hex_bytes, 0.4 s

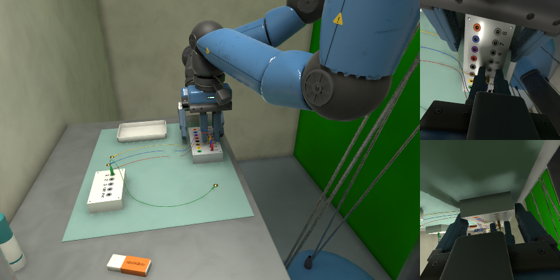R -24 348 656, 9 69 -71, 99 1 13, 86. L -4 331 610, 0 100 0, 99 0 14, 18. Base. Camera 374, -1 49 87, 100 1 0

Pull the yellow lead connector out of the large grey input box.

8008008008008008006A37F67FE7FE800800800CF0800800800
